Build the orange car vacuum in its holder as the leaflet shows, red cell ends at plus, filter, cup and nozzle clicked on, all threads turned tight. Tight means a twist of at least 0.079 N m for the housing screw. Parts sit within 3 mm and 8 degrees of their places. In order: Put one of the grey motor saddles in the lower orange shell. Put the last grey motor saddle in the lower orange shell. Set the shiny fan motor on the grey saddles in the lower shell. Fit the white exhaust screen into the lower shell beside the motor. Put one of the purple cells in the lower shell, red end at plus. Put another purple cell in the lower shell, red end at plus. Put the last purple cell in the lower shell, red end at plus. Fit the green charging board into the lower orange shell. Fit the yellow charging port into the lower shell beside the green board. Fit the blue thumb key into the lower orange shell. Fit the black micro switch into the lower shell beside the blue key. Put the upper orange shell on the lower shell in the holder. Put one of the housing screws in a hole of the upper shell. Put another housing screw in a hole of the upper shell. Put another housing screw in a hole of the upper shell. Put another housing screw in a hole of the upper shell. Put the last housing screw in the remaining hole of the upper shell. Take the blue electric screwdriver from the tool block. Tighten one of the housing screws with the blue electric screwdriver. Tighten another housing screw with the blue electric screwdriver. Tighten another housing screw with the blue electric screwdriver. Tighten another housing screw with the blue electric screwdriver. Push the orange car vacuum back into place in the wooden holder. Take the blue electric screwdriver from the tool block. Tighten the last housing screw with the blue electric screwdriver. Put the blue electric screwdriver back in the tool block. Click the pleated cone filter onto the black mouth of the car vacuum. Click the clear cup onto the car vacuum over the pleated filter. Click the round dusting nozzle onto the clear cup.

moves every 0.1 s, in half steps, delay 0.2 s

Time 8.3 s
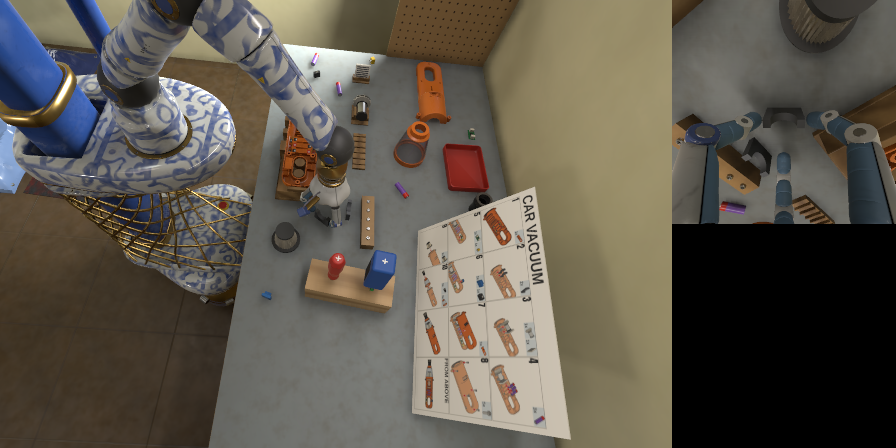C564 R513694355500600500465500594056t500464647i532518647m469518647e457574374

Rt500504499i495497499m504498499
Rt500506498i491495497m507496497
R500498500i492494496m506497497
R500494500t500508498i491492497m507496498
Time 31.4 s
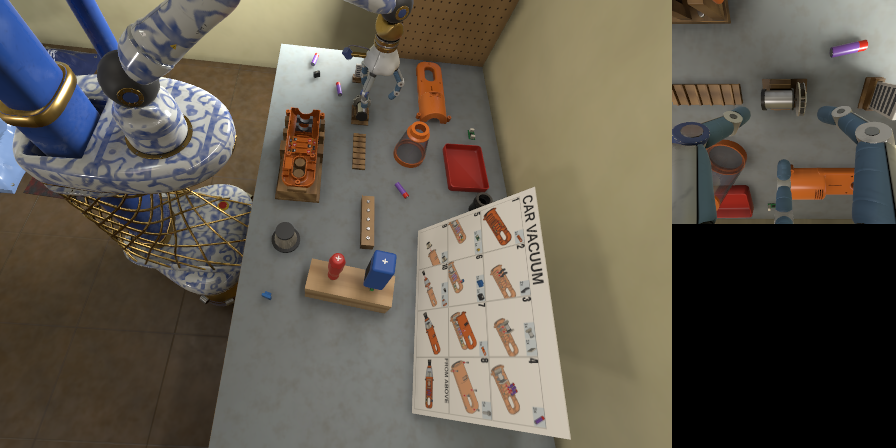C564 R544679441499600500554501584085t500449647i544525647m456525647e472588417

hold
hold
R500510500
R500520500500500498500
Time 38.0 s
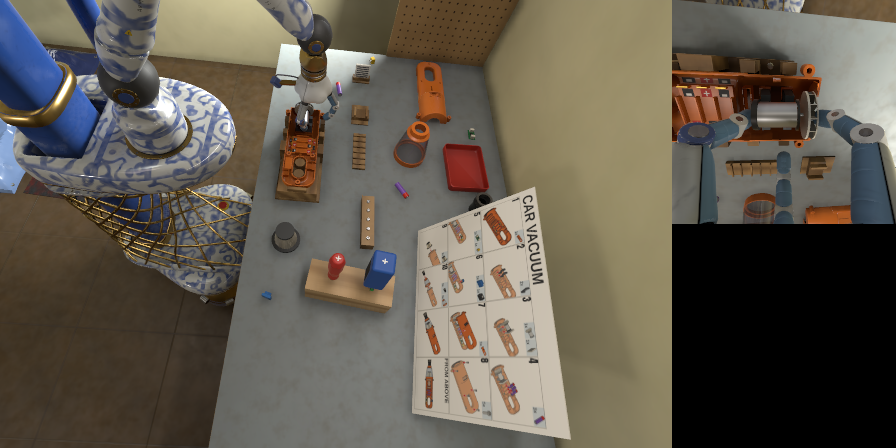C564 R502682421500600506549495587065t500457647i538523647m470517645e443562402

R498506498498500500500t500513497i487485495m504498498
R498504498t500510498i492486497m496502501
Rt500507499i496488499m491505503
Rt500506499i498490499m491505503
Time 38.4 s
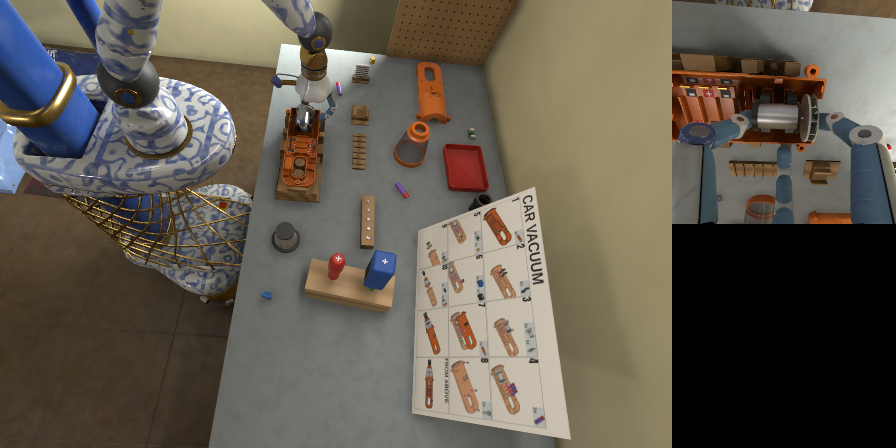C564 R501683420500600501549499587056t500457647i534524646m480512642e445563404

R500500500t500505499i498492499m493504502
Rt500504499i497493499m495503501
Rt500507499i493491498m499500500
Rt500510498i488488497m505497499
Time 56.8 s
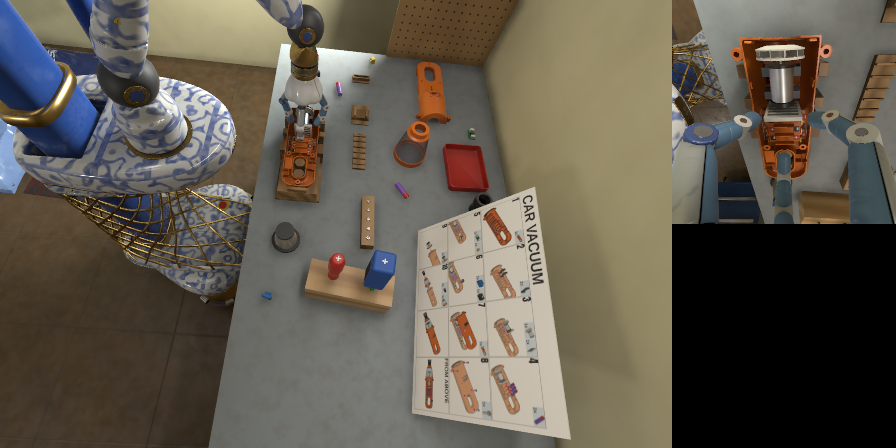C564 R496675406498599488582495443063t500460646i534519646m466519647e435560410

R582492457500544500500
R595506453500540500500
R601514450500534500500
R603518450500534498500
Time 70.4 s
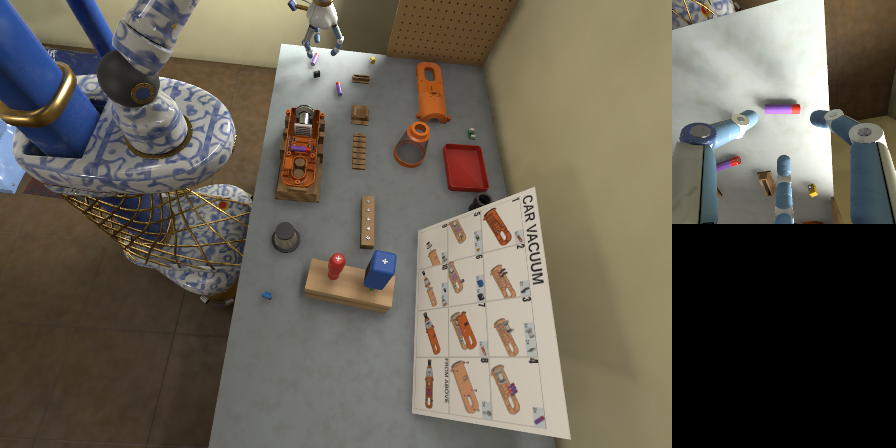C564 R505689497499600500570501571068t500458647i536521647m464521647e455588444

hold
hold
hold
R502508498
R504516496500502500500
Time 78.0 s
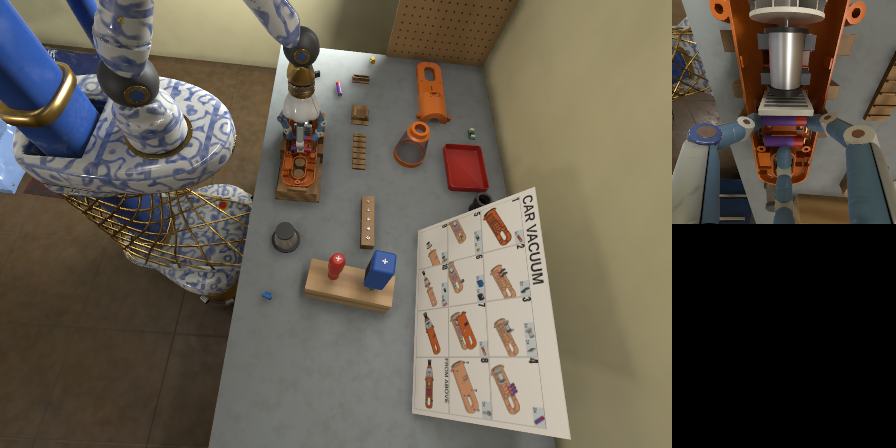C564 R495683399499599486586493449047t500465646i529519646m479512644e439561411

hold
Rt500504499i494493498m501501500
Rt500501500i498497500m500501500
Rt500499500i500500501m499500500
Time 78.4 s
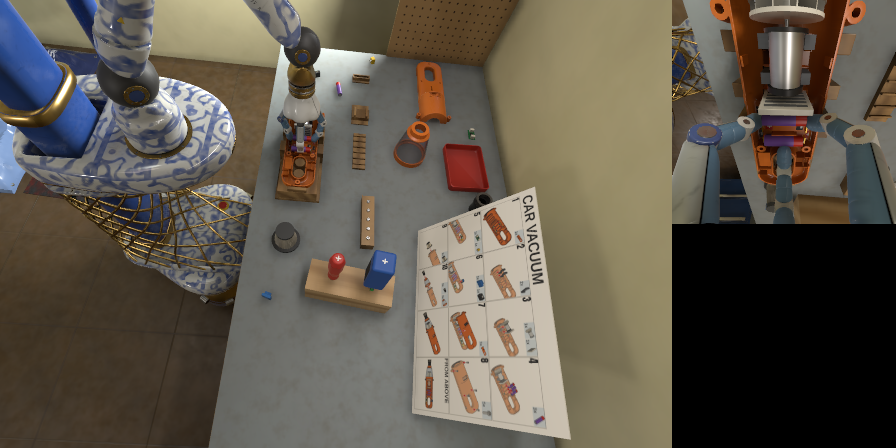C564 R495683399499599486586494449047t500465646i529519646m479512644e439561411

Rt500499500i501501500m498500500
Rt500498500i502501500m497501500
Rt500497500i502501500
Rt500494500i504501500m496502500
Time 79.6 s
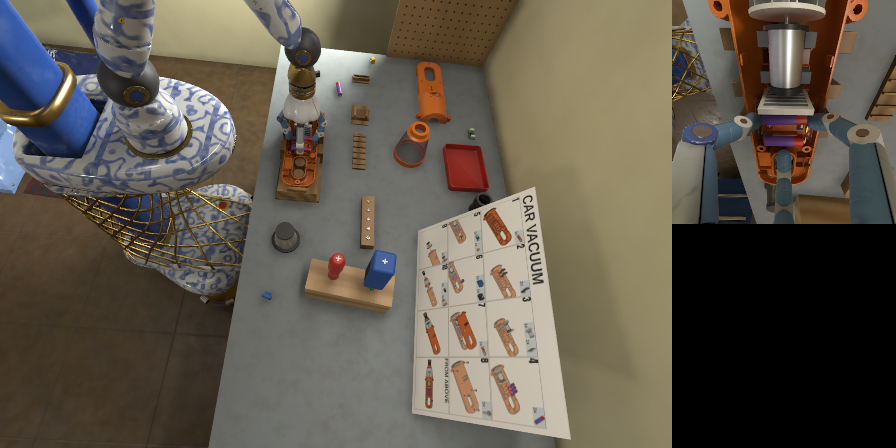C564 R495683399498599486586494449054t500463645i532520645m474515644e439562411

R498482502
R498472502t500491501
R500470502t500503500i497498499m495503501
R500476502t500508499i495496499m493504502
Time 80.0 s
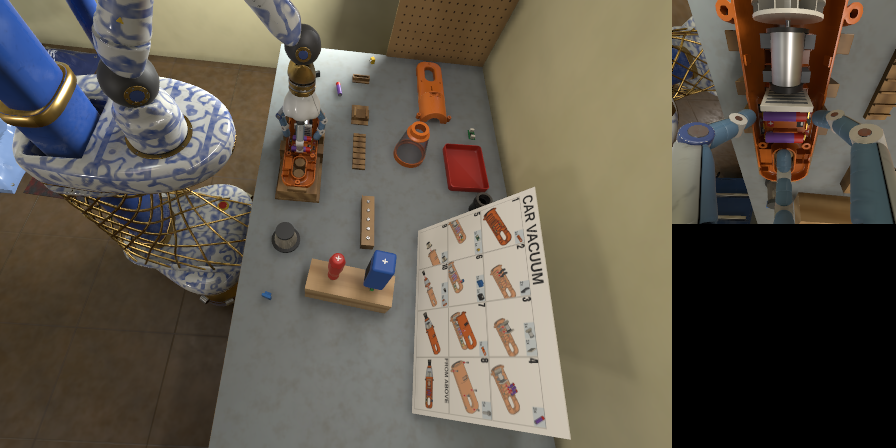C564 R495681399498599486586494449065t500453647i538524647m474515644e438561411

R500486500m493504502
hold
R500500500t500502500
Ri500499500
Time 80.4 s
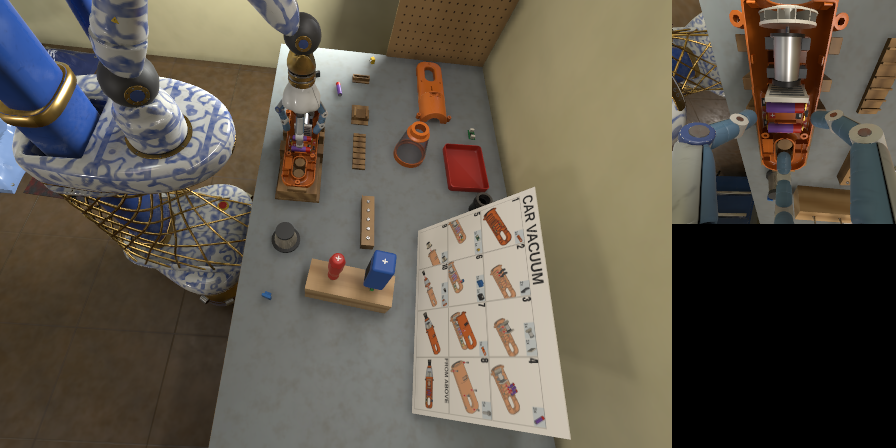C564 R495676400498599486586494449064t500458647i535522647m468518646e434559409

R498498502t500498500i502500500m497502500
R493484507502506500500t500498500
R490470517504514498500
R495470543506530495500
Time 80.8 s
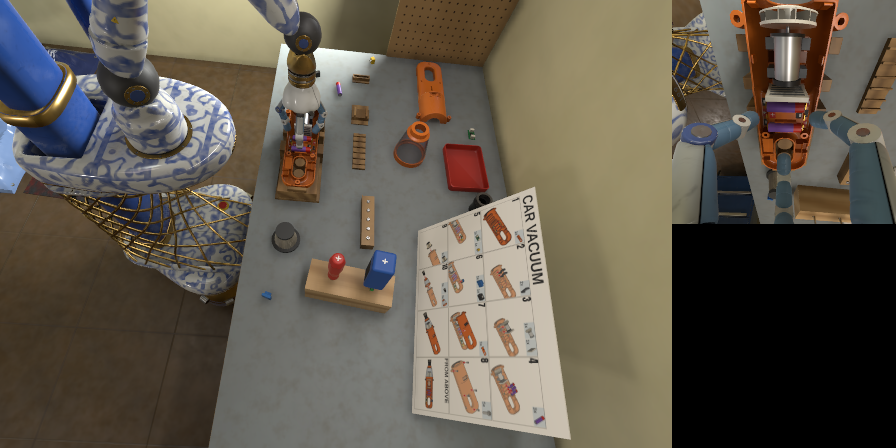C564 R494676400498599486586494449064t500460646i535520646m466520646e434559409

R506480570506544495500
R518496585504548496500
R526510588504550496500
R528516587504550496500
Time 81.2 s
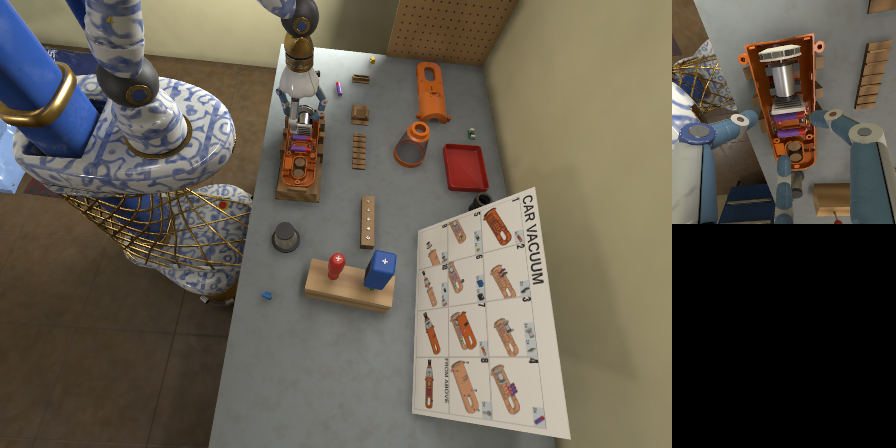C564 R494670409498599489573494432067t500458646i536521646m464521646e430558409

R528516587502548496500
R530516589501548494500
R530516589503550494500
R530516587504550496500
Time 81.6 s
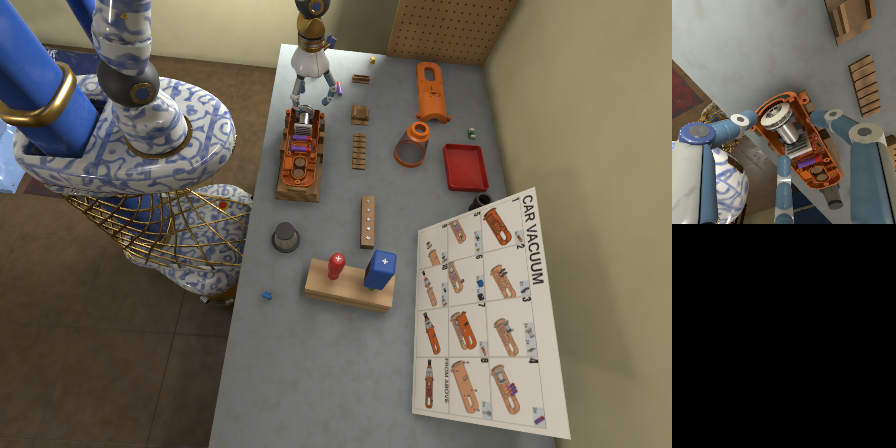C564 R499673428498600491542492410067t500458646i536521646m464521646e436562420

R532516585504550496500e521538560
R535518581506550495500
R539522576508550495500
R543532564509550495500
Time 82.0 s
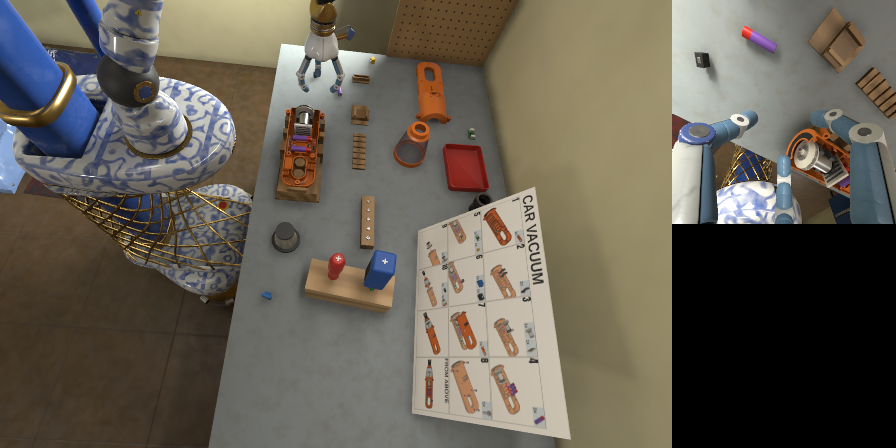C564 R506676448498600492505492400067t500458646i536521646m464521646e441570432

R544540551510546497500
R529542529508530497500
R513540511506512497500
R504526502
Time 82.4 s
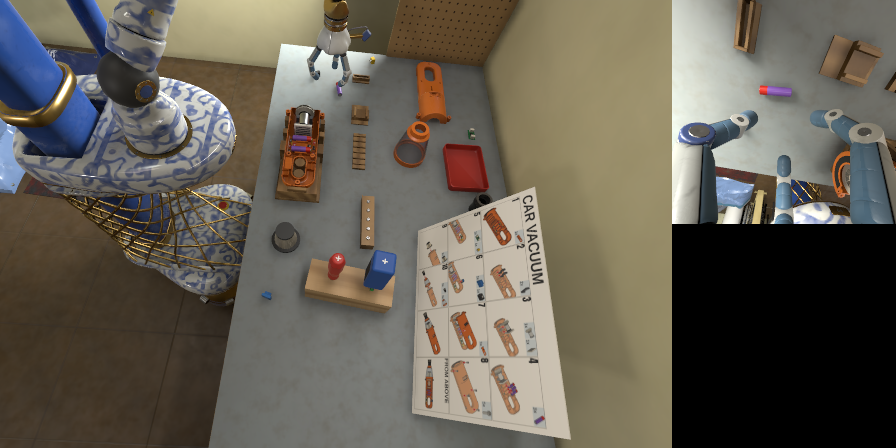C564 R514683463499600498468497405068t500458646i536521646m464521646e448580442

R502512498
hold
hold
R500500500
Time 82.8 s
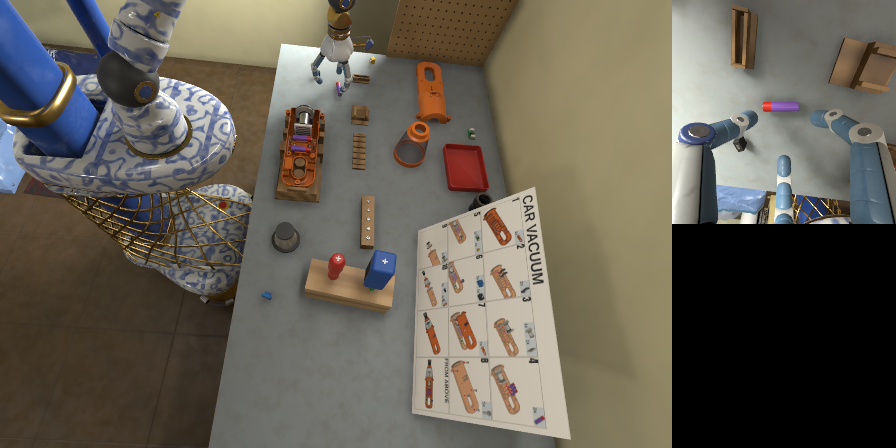C564 R516689464499600500463500407068t500458646i536521646m464521646e450583444

hold
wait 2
R498508502500502500500
R498516504
R499526506
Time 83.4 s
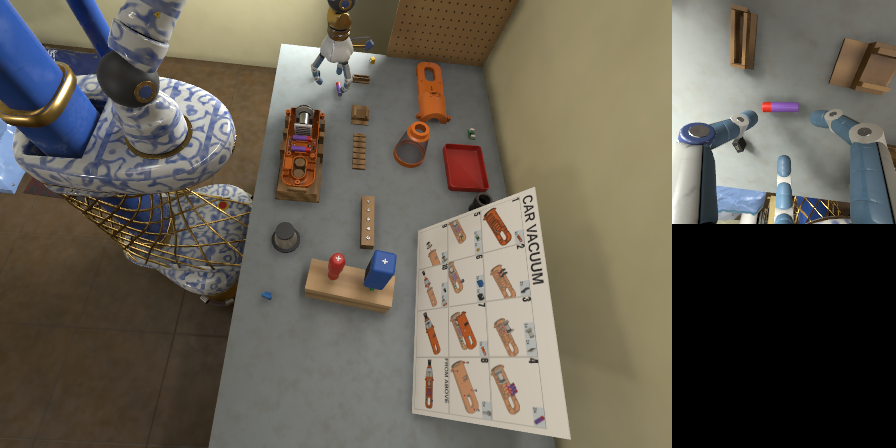C564 R516689464500600500463500407068t500458646i536521646m464521646e450583444

R498534504
R498532504
R498526502
R500516500
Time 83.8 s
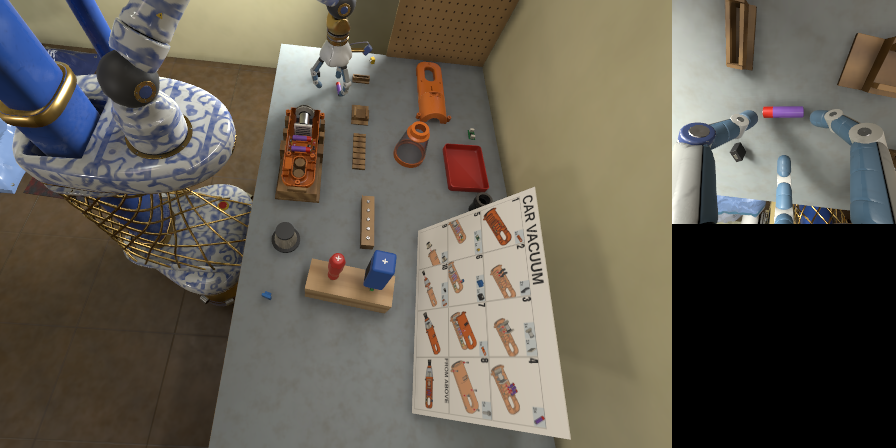C564 R516695465500600500462500407068t500458646i536521646m464521646e452586445

R500510498
hold
Rm500500501
hold
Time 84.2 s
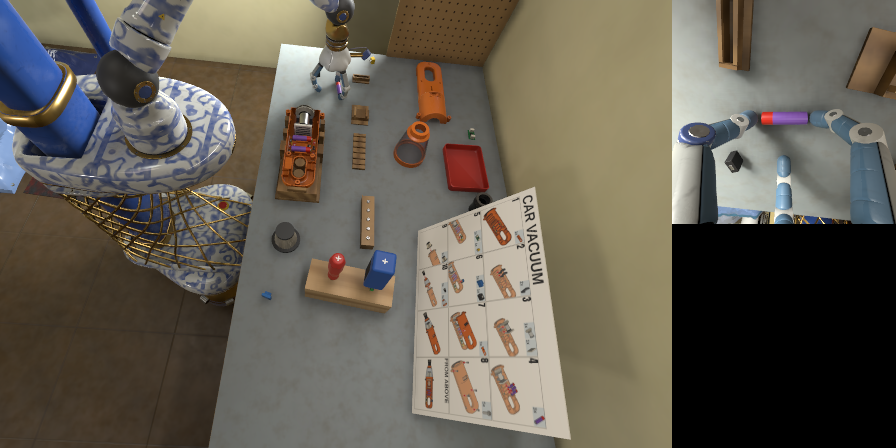C564 R516698465500600500462500407067t500458646i536520646m464521646e453587446

Ri501501501
Rt500502500i498499501m502499501
Rt500505500i496498501m504498501
hold
R500508500t500505500i496498500
Rt500505500i495498500m505498500
hold
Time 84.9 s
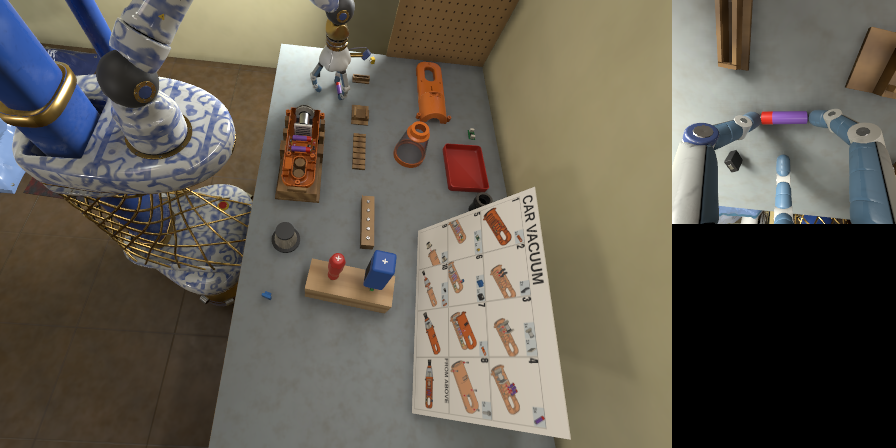C564 R516698465500600500462499407064t500462646i536520647m464520647e453587446

Ri495498500
Rt500499500i499500500
hold
hold
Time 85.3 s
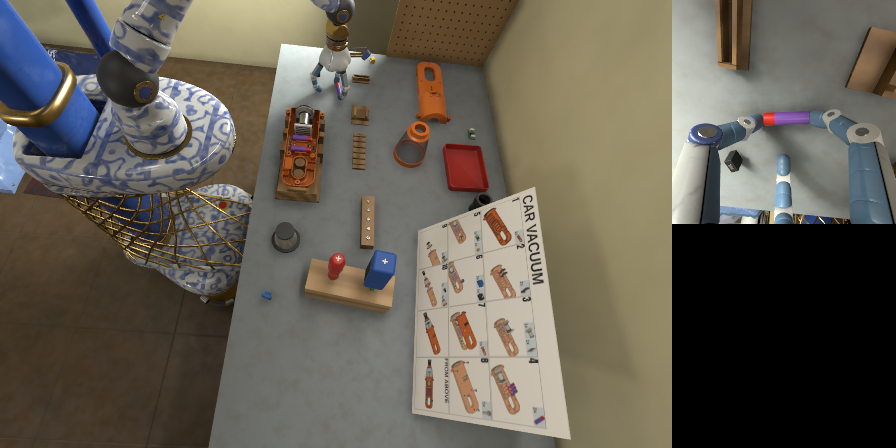C564 R516698465499600500462499407060t500466647i535519647m465520647e453587446

Rt500503499i496498499
Rt500507498i491496498m508496498
Rt500508498i490495498m509495498
R502502500
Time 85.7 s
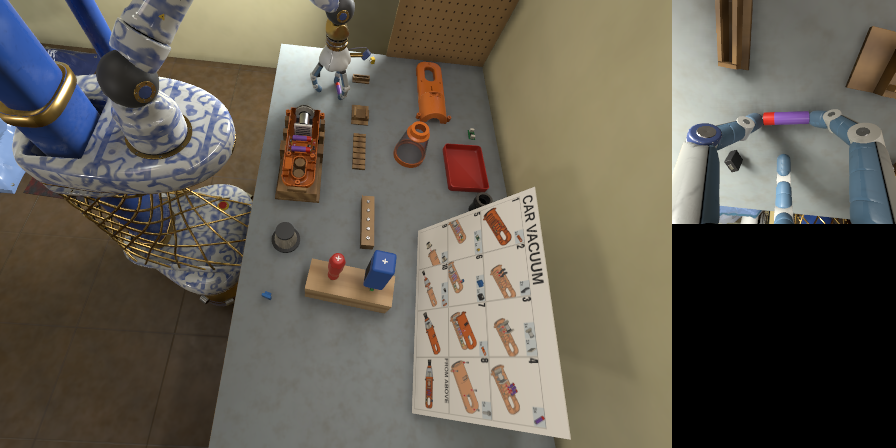C564 R515698465499600500463499407060t500466646i535519646m465520646e453587446

R500494500i493494499
R498480496500498500500i493493499m502499500
R497464488500494500500i494492499
R491450471500484498500
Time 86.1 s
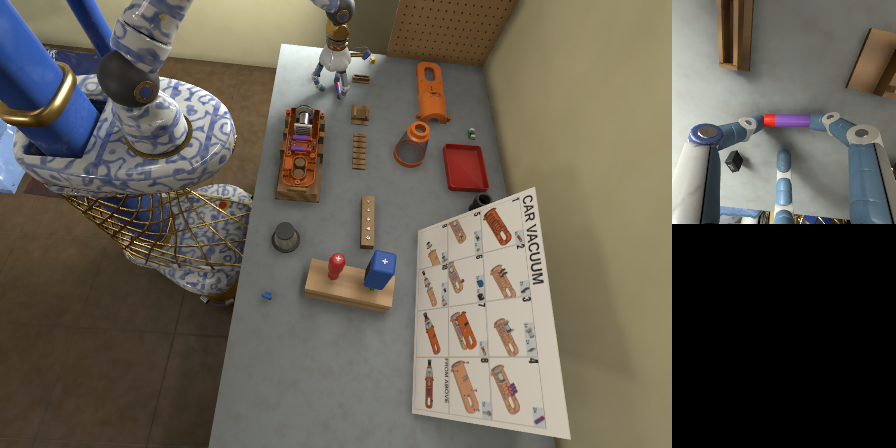C564 R516697465500600500463500407051t500468646i531521646m473515645e452587446

R484442451498474496500
R478440432494462497500
R475440418492454497500i495491498
R472440411492450499500
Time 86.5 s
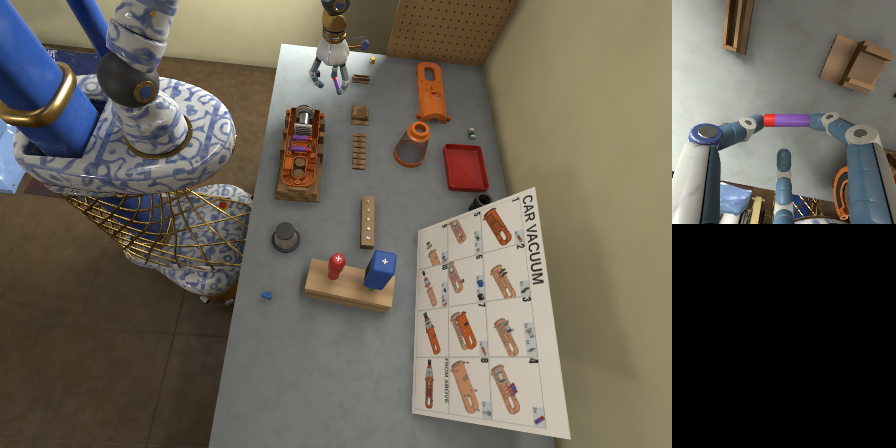C564 R513686457502600499477499403050t500467646i531520646m474515645e448579441

R471442407492450499500
R471452407490448499500
R471464405488446499500
R469476403488446499500
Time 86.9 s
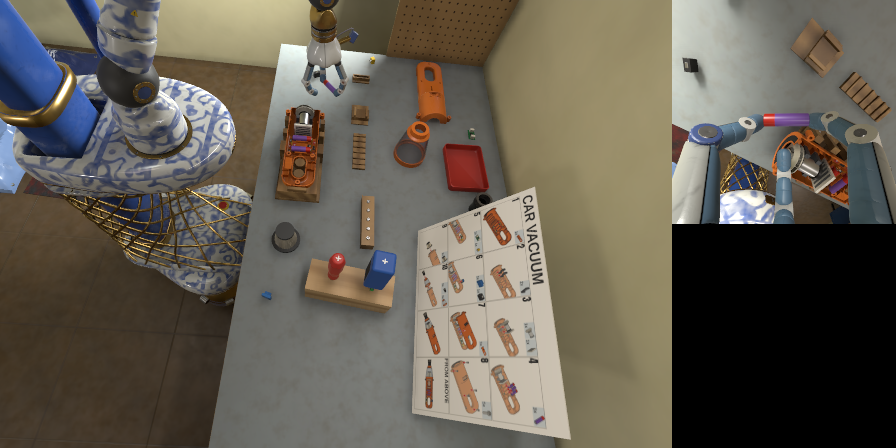C564 R508674438506600495514495401050t500467646i532519646m474515645e439566427

R469488401488446501500
R469502401486446502500
R471510403486446502500
R471518403486446502500
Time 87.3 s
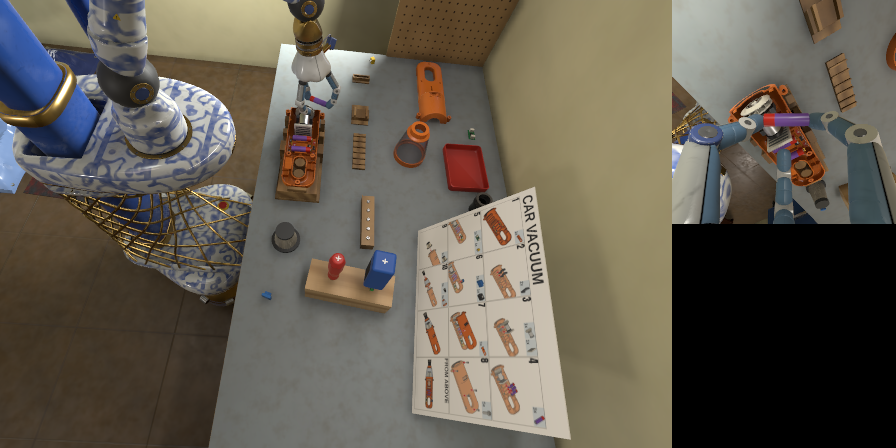C564 R501670417509599491553487416051t500467646i532519646m474515645e431559414

R474524408486450502500
R481530440490468503500
R491534473496486502500
R499526492498494500500i495491498
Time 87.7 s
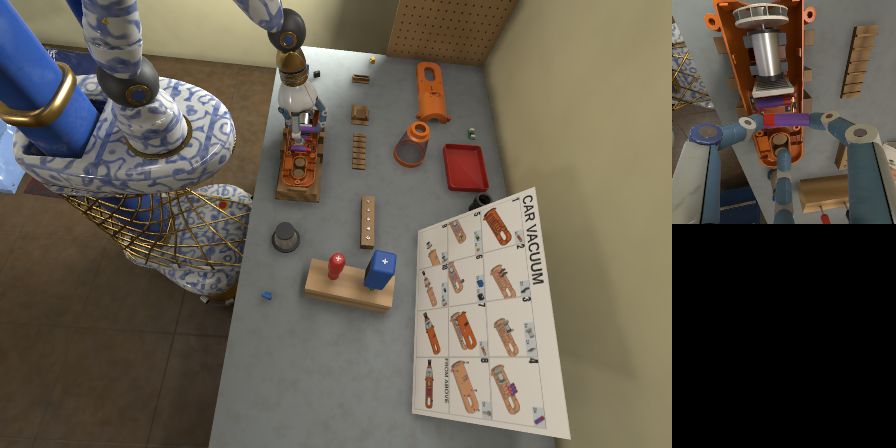C564 R496674397513598486580482443051t500467646i532519646m474515645e427557406

R500512496
R498504498
hold
hold
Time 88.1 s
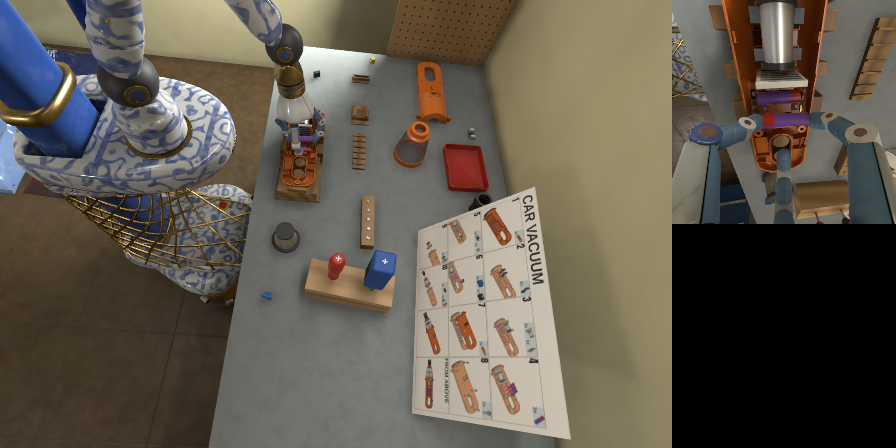C564 R495679395513598486583482447051t500467646i533519646m474515645e431558407

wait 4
R500504500
R500508500500500498500
R500508500500502498500
R500508500500502498500
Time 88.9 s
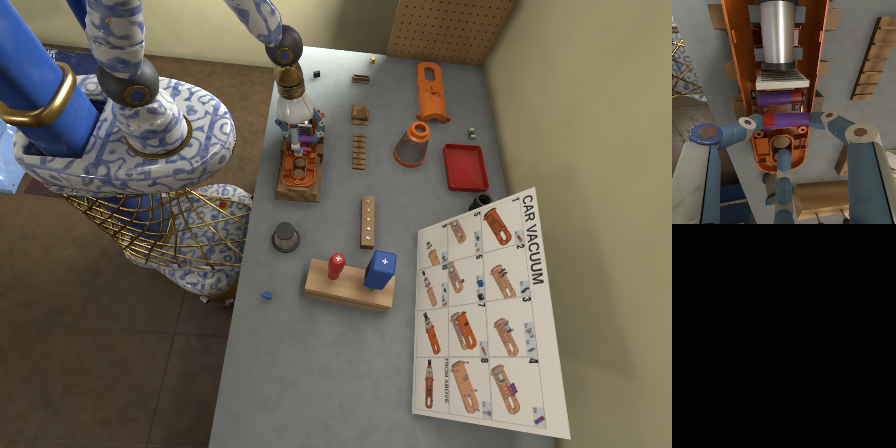C564 R495679395513598485582481446051t500467646i533519646m474515645e431558407

R500512498
R498514498
R494510499
R492510499
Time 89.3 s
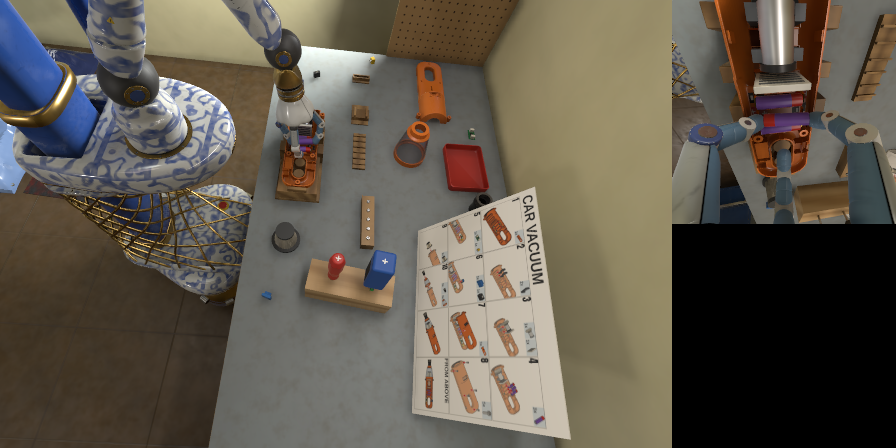C564 R495681395514598485582480446051t500468645i533519646m474515645e432558407

R492508499498500502500
R492508497498500504500
R496508496499500508500t500501501i490491497
R498508498500500514500
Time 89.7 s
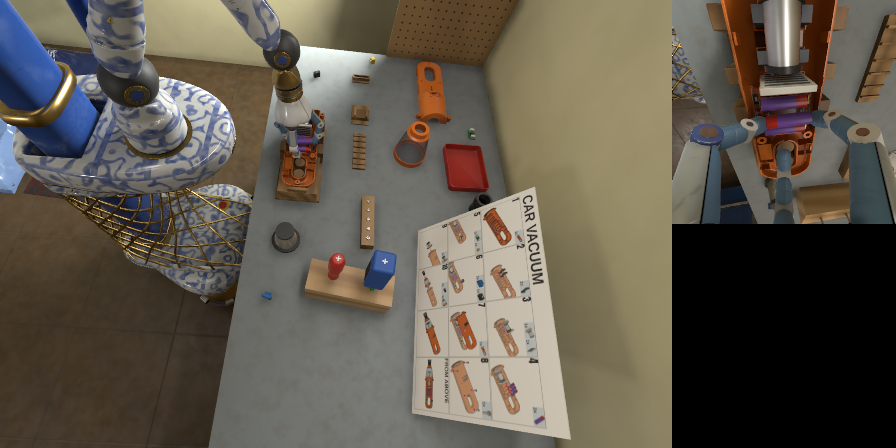C564 R494682395513598486582481445050t500471644i536520647m474515645e432558407

R500508498500498516500
R502504500500498516500
R500502500499500512500
R500504500
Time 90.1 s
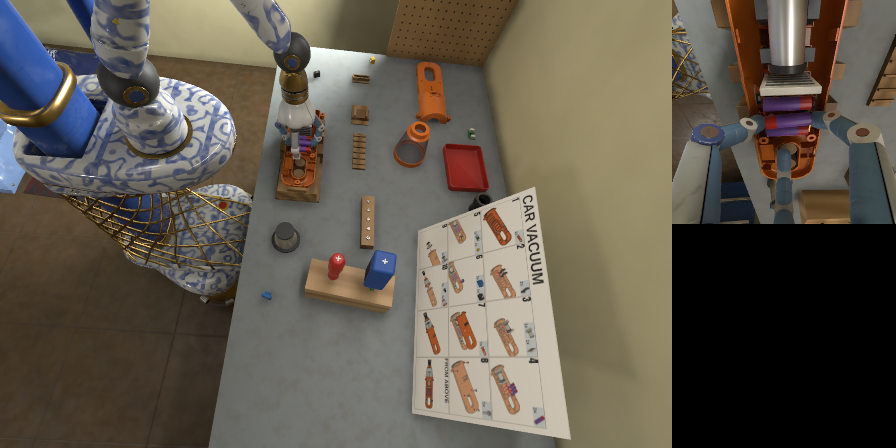C564 R494683395503599486583490446051t500469646i534520646m474515645e436560408

hold
R498504498500500502500
hold
hold
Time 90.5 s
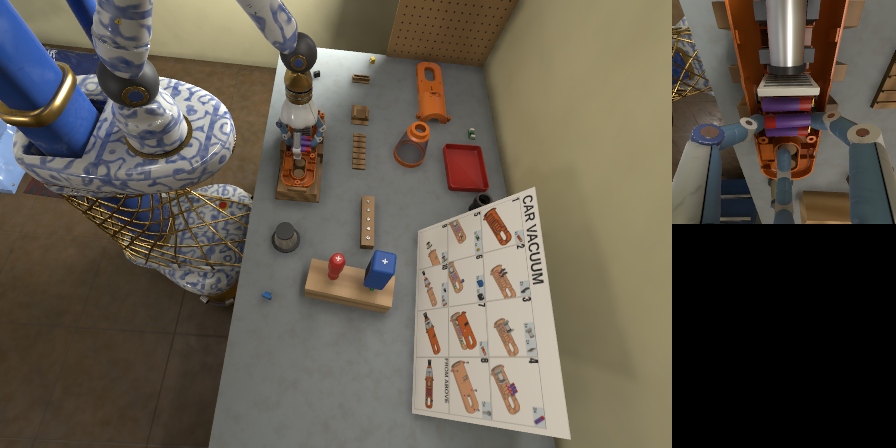C564 R494683395500599486584493446051t500468646i533520646m474515645e438561409

Rt500502499i496495499
Rt500501500i500500501
Rt500499500i501500500m499501500
Rt500498500i502500500m498501500
Rt500497500i502500500m497502500
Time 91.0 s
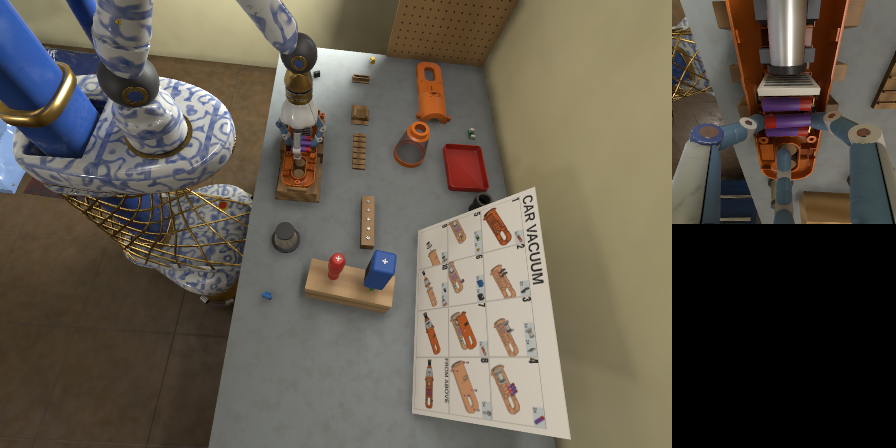C564 R494683395499599486584493446052t500468646i534521646m474515645e439561409

Rt500495500i503500500m497502500
Rt500494500i503501500
Rt500493501i504501500m498501500
hold
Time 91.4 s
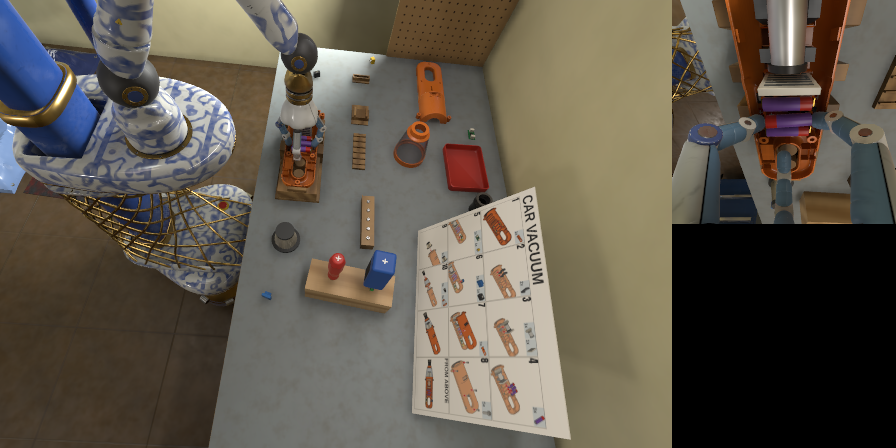C564 R494683394499599486584493445055t500468645i535522646m471517645e439561409

Rt500492502i505502501
R498498500
R498494502t500491502
R498486502t500491502i505503501
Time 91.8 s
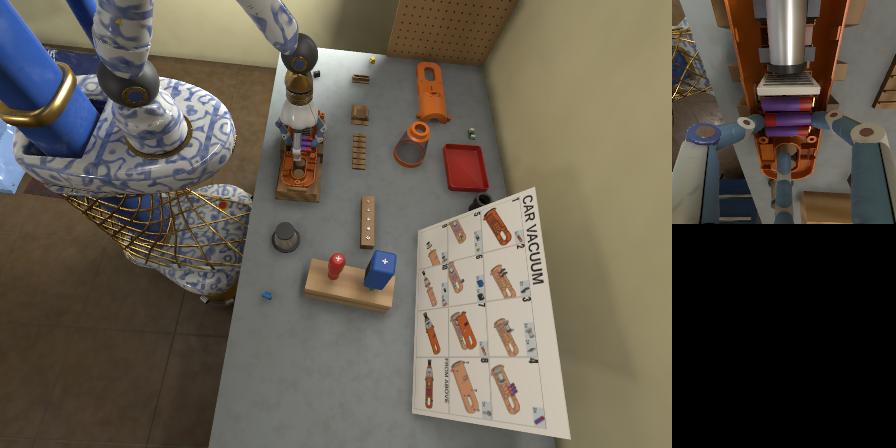C564 R494683394499599486584493445057t500467645i536521645m470517645e439561409

R498474502t500491502
R498470502t500497500i499500500m499500500
R500474502t500501500i496498500m497501501
R500482502t500503499i495497500m497502501
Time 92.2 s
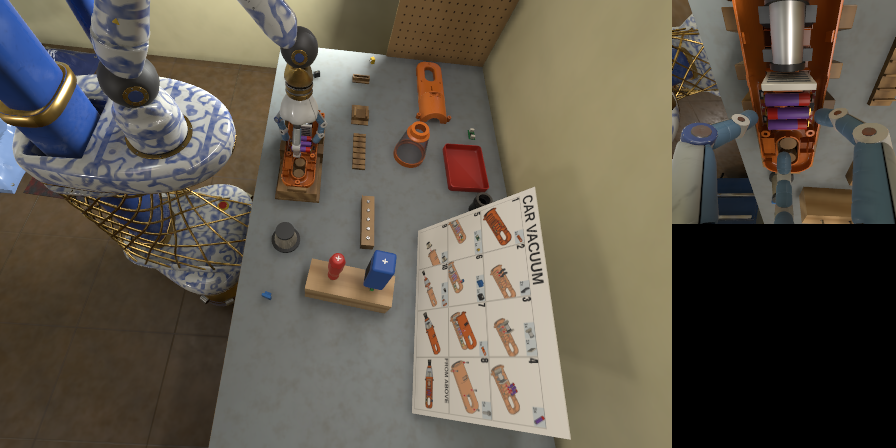C564 R494679395499599486584493445067t500458647i540524646m470517645e436560408

R500492500i495497500m497502501
Rm498502501
hold
Rm499501501
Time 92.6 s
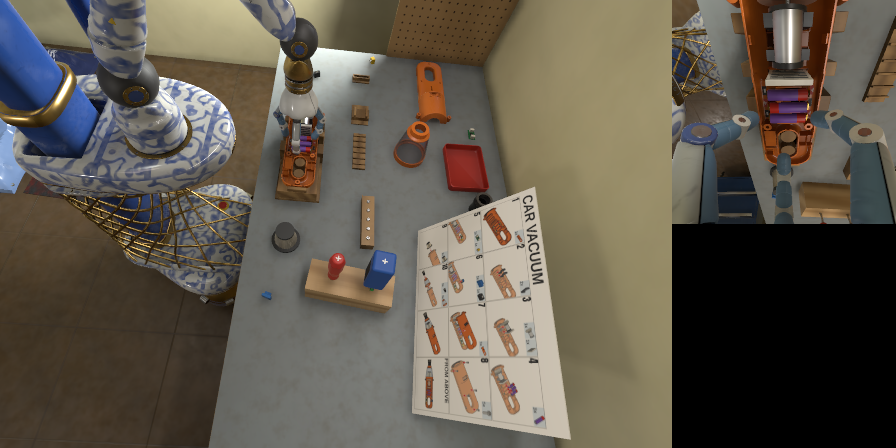C564 R493676395499599486584493446063t500460646i536521646m467519646e434559407

R510498501500496500500t500505500i496497500m504498500
R526498499500488496500t500510500i492494500
R552500500501476492500t500504500i496497500m504497500
R580500499501464488500t500504500i496497500m504497500
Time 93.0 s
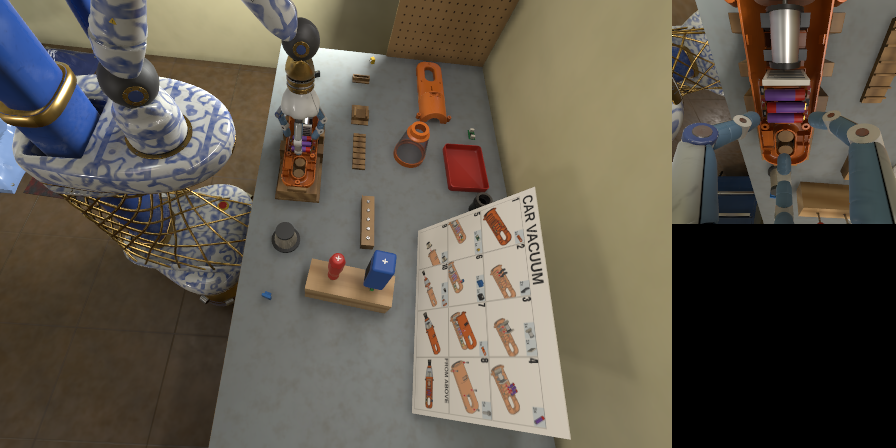C564 R495676395499599486585493448059t500463646i533519646m467519647e434559407

R599502499498458486500t500502500i497498500m504497500
R600506499498456484500t500501500i499499500m501500500
R588508498498460484500t500511497i486492495m513493495
R564510499497470488500t500501500i499500500m502499500
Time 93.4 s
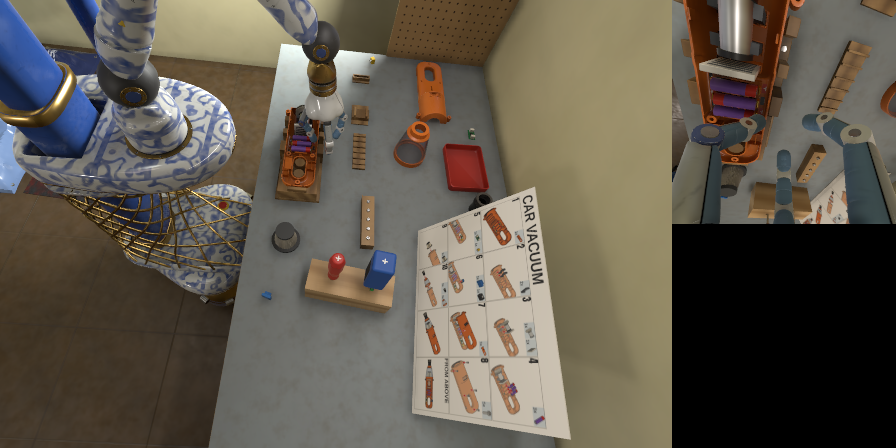C564 R513676395511599487595486472047t500469646i527516646m472516646e442562408

R536508500497482492500t500509497i489494496m512493496
R514504500t500496501i505503502m496502502
Rm496502502
R500500500t500495502
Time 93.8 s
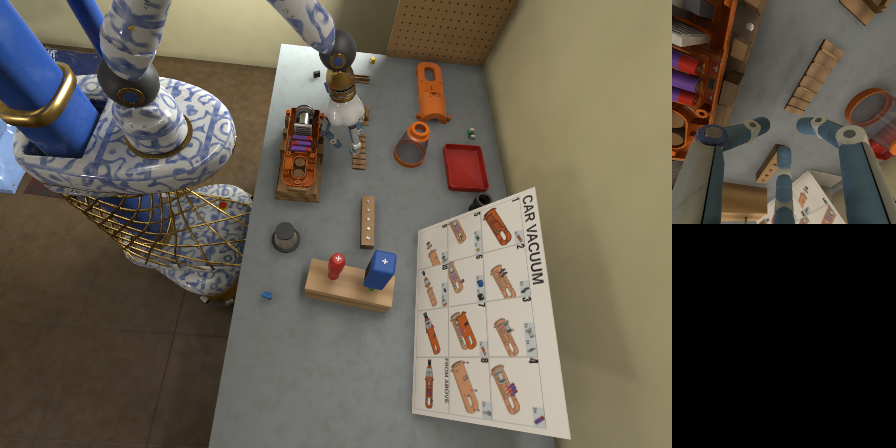C564 R526678395519597489597479491031t500475645i520511644m480512644e449566407

hold
Rt500499501 B501503500
B504513500
B507527500
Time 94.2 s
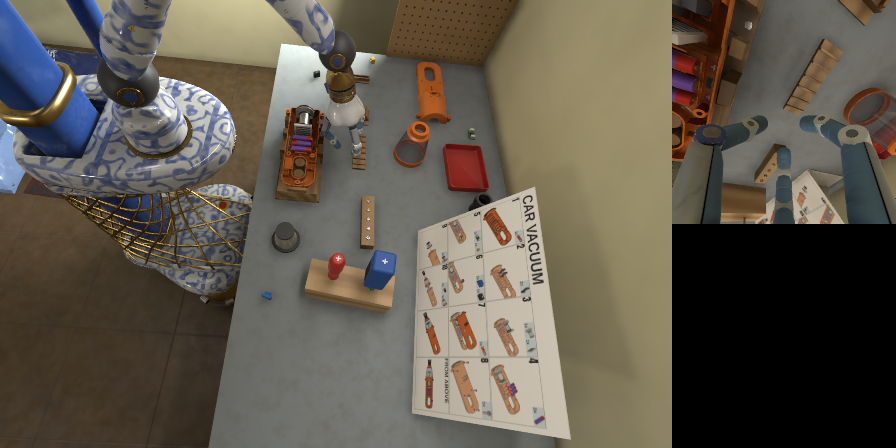C564 R526678395520597489597479491042t500470646i525515646m475515647e449566407

R501500506500500500500 B510539500
R500500502 B512547500
B513549501
R500500500 B513548501
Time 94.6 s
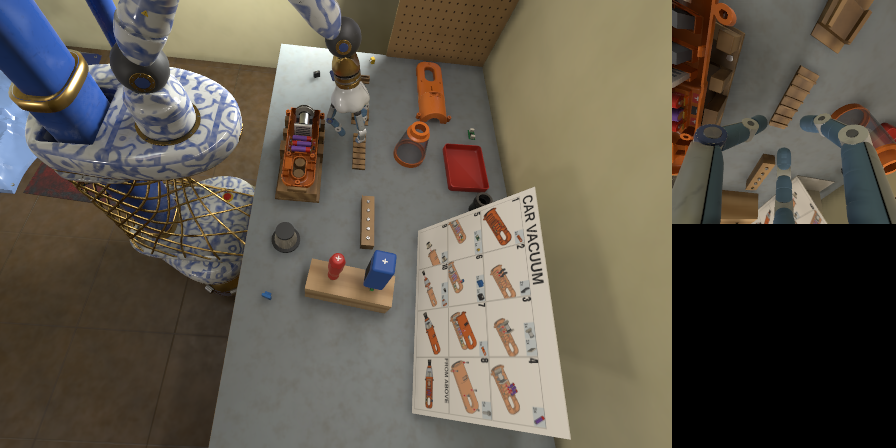C564 R530678409520597489597479491043t500470647i525515646m475515647e452566418

B511541500
B508531500
B504517500
hold
